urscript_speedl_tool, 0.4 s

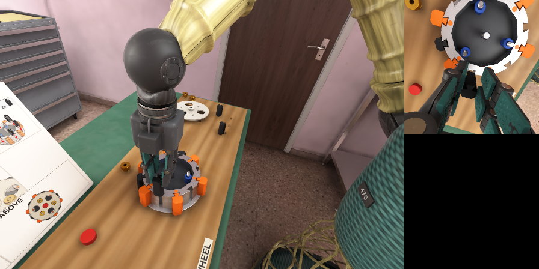R -56 322 284, 0 100 0, 98 0 -20, 22. Camera 463, 6 60 80, 99 -10 0

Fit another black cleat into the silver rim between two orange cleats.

speedl(in_tool([0.000, 0.006, 0.012, 0.01, 0.00, 0.06]), a=5)
rq_move(255)
